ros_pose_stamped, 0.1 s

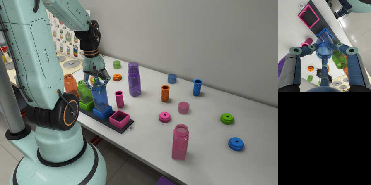R 235 91 179, -1 -1 -100, -36 93 0, 39, tips 0 -27 146, 23 14 145, -25 14 145. Base. Camera -244 -508 671, 64 49 -59, 58 -81 -5
pose: {position: {x: 0.2354, y: 0.0914, z: 0.1788}, orientation: {x: 0.182, y: -0.983, z: 0.002, w: 0.006}}
gripper: {position: 0.0388}
thumb: {thumb_x: 0.0000, thumb_y: -0.0270, thumb_z: 0.1455}
index: {index_x: 0.0234, index_y: 0.0136, index_z: 0.1455}
middle: {middle_x: -0.0245, middle_y: 0.0139, middle_z: 0.1454}
base: {forward: 0.0000, left: 0.0000, turn_left: 0.000}

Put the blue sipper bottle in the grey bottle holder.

pose: {position: {x: 0.2345, y: 0.0909, z: 0.1578}, orientation: {x: 0.182, y: -0.983, z: 0.002, w: 0.005}}
gripper: {position: 0.0244}
thumb: {thumb_x: 0.0000, thumb_y: -0.0031, thumb_z: 0.1347}
index: {index_x: -0.0052, index_y: -0.0032, index_z: 0.1283}
middle: {middle_x: 0.0049, middle_y: -0.0045, middle_z: 0.1274}
